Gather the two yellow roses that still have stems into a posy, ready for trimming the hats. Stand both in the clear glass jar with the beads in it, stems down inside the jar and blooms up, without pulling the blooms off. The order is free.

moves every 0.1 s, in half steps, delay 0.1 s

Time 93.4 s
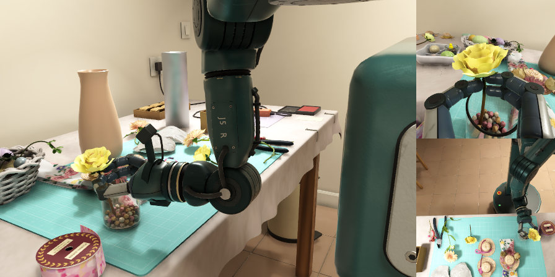C517 R454554383407506535534483593003t500489608i510507609m490506609e507494367

Rt500491501
Rm500508500
Rt500498500
Rt500500499
hold
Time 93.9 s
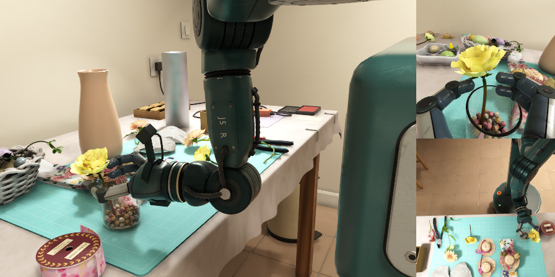C517 R454554383407506535534483593026t500479609i510519609m490519609e506494367

hold
hold
hold
R513496495t500499500i500501500m500501500
R529492490t500492501i500508500m500508500
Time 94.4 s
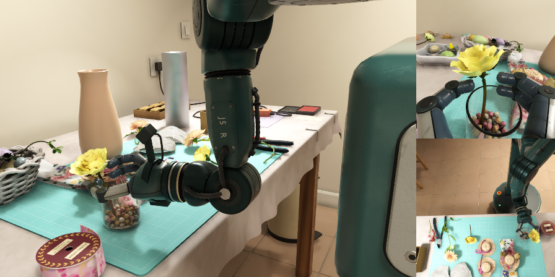C517 R454554383407506535534483593026t500480608i510519609m490520609e506494367

R544488484
R556482485t500497500i500503500m500503500
R564476507496502491500t500499499i500502500m500502500
R567474532489502482500t500502499i500498500m500498500
R561474551485502474500
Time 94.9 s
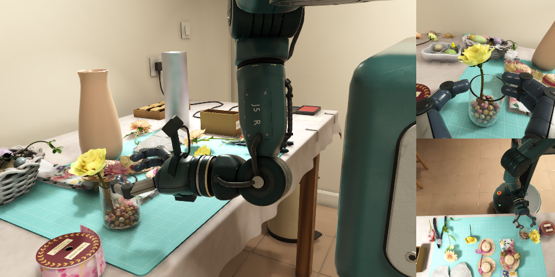C517 R466551381407509537535484592037t500474608i510525609m490525609e519489372

R552476566482504470500t500504500i500496500m500496500
R544480572482504468500t500502500i500499500m500499500
R542482574482504468500t500502500i500497500m500497500
R540482573482504468500t500503500i500496500m500496500
R542484574482506468500i500495500m500495500
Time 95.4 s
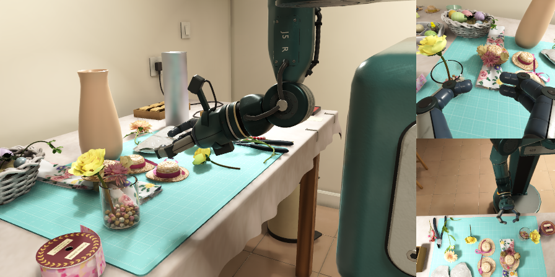C517 R480546399415540535534489593032t500477608i510523609m490523609e528465377

R542492574482506468500t500503500
R542502574482504468500t500503500i500497500m500497500
R540512575482504468500t500499500i500499500m500499500
R540520575482506468500t500501499i500498499m500498499
R540528573482506468500t500499500i500499500m500499500
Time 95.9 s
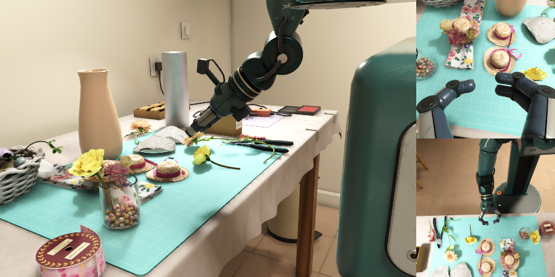C517 R491545417431566530535495593024t500480608i510518609m490518609e528454381

R541532572484506468500t500502499i500498499m500498499
R539532569484506468500t500502501i500500501m500500501
R534530562485504472500
R527526550488504477500
R521520537491504482500
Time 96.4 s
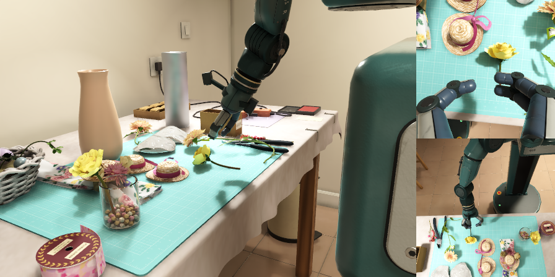C517 R503555439458589518539499592021t500481608i510517609m490517609e531460392

R512510519496504489500
R504502503499502496500
hold
hold
R501498496
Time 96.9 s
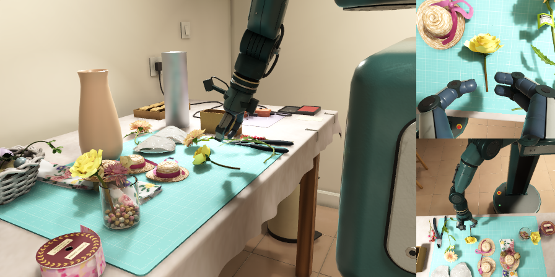C517 R506558445466593515541500591021t500482609i510517610m490517610e531466394

hold
hold
hold
hold
hold
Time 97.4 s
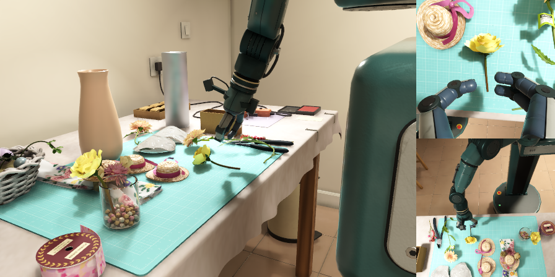C517 R506558444466593515541500591021t500482609i510517610m490517610e531466394

hold
hold
hold
hold
hold
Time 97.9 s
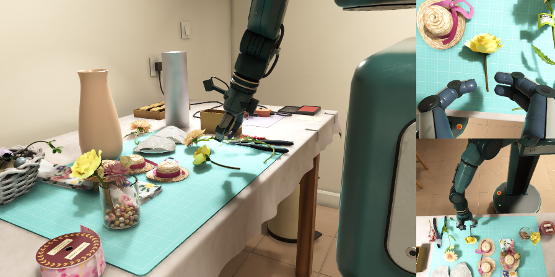C517 R506558444466593515541500591021t500482609i510517610m490517610e531466394

hold
hold
R491522502499500496500t500501499i500499499m500498499
R484546507496500491500t500503498i500497498m500497498
R478558508496500491500t500501499i500499499m500499499
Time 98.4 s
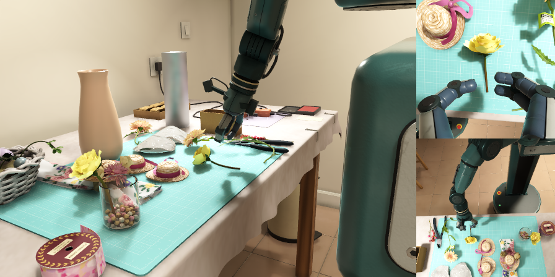C517 R505560445467593515541500591021t500482608i510517609m490517610e530468394

R480560508499500494500t500502499i500498499m500498499
R485548505t500503499i500497499m500497499
R489532502t500504498i500496499m500496499
R494516501t500499501i500501501m500501501
hold
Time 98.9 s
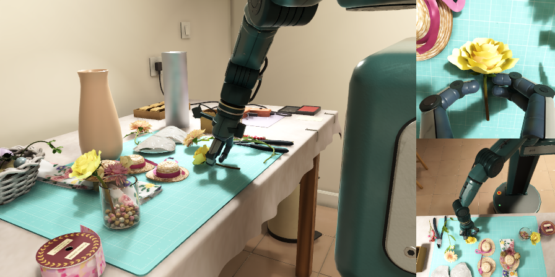C517 R500574447472595512540500592013t500486606i510513608m490513608e527488393

R500498498500500500500
Rt500503501i500496501m500496501
Rt500505500
Rt500505500m500495500
Rt500504500i500495500m500495500
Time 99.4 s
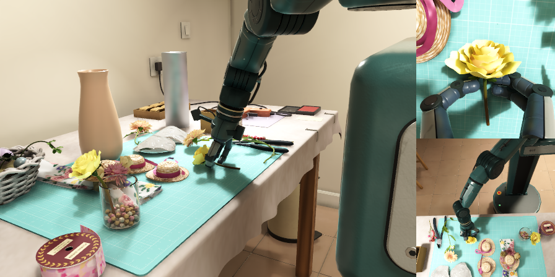C517 R500575447472595512540500592012t500486608i510513609m490512609e527490393

Ri500495500m500495500
Rt500503500i500495500m500495500
Rt500503500i500495500m500495500
Rt500500499i500499499m500499499
Rt500502498i500498498m500498498
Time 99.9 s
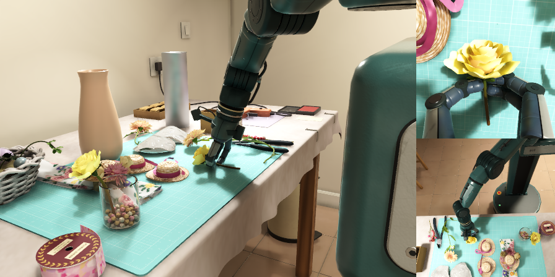C517 R500575447472595512540500592002t500490608i510507610m490507610e527490393

Rt500504497i500497497m500497497
hold
Rt500505497i500496498m500496498
hold
hold
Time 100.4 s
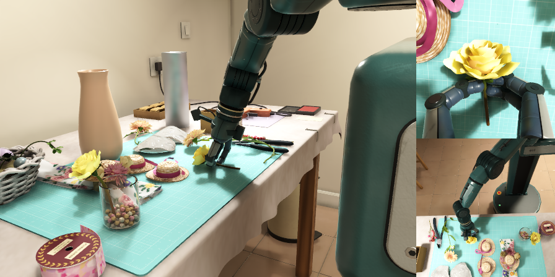C517 R500575447472595512540500592001t500491607i510506609m490506609e527490393

Rt500504498
Rm500496498
R501496494
hold
hold
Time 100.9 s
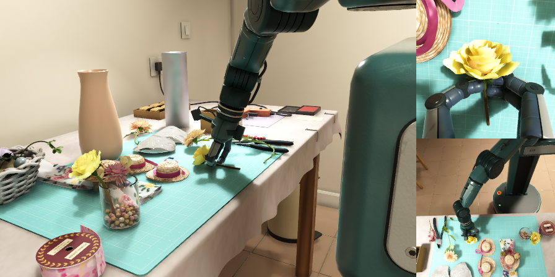C517 R500575447472595512540500591000t500491607i510506609m490506609e527489393

hold
R501470496503500507500
R499438494507500516500
R492420478509498524500
R486414460510498533500
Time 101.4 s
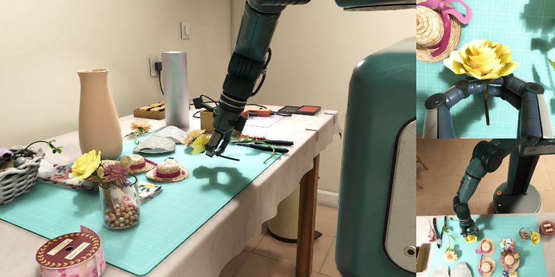C517 R499566446464592516540500592000t500491607i510506609m490506609e528479394

R477420444511498535500
R471428433513498535500
R464436425513498535500
R462442425513498537500
R458450424513498537500
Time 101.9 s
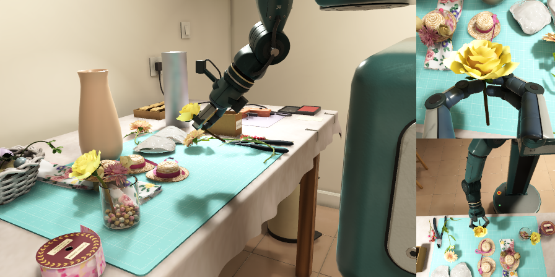C517 R491546430437574525539501592000t500491607i510506609m490506609e529455388

R454460423513498537500
R448470422513498537500
R445480421513498537500
R440492423513498537500
R436500424513498537500
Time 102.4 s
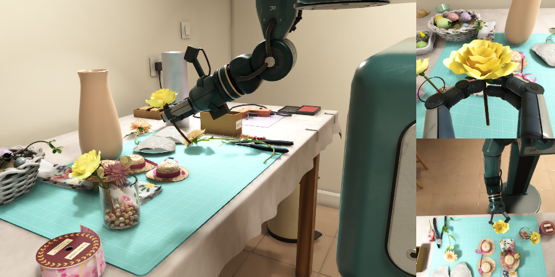C517 R477537409417545533538503593000t500491607i510506609m490506609e525454382

R436504424513498537500
R438504424513500535500
R446504436512500531500
R457502448509498524500
R479500471
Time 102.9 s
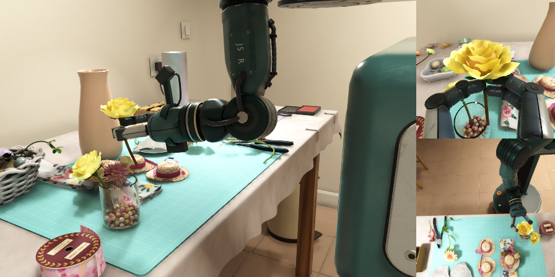C517 R460538391407513536536503593000t500491607i510506609m490506609e513472378

R496500491501500504500
hold
R502500500500500502500
hold
hold
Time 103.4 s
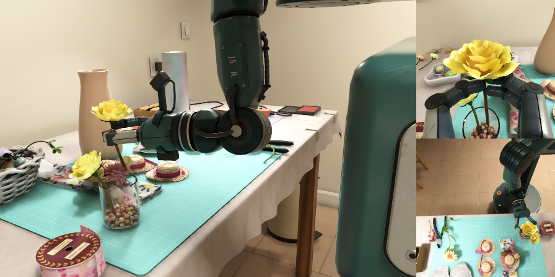C517 R458538388407509536536503593000t500491607i510506609m490506609e510476377

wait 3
R502498502
hold
R502500500
hold
hold
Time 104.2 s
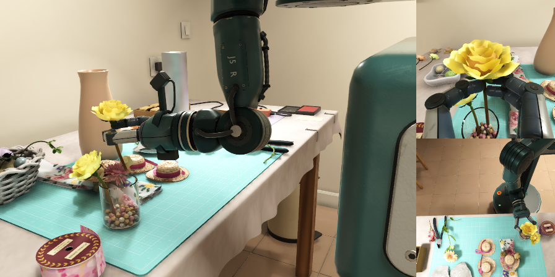C517 R458538389407509536536503593000t500491607i510506609m490506609e510476377

R502522500
R502546500
R500556500
R500556502
R500544502
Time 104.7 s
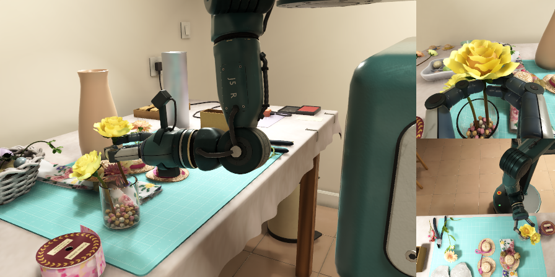C517 R458544389407508535536503593000t500491607i510506609m490506609e510484377

R500528500t500503498i500497499m500497498
Rt500501500i500499500m500499500
Rt500499500i500501500m500501500
Rt500498500i500502500m500502500
Rt500497500i500504500m500504500
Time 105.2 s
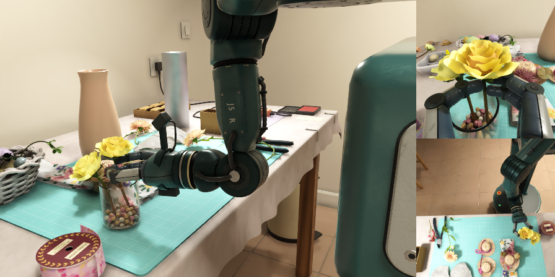C517 R458553389407508535536503593001t500491608i510506609m490506609e509491375

Rt500495500i500505500m500505500
Rt500490501i500511500m500512500
Ri500510500
hold
hold
